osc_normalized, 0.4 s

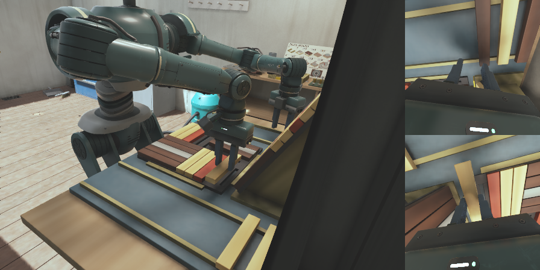R 470 -114 87, 0 1 -100, -100 1 0, 27. L 515 222 87, -1 -1 -100, 94 -34 -1, 42. Base. Camera 706 -634 436, -46 77 -43, 84 54 6

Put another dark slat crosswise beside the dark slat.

[0.000, 0.191, -0.082, 0.000, 0.000, 0.000, 0.65, 0.151, 0.252, -0.046, 0.006, 0.000, 0.452, 0.24, 0.000, 0.000, 0.000]
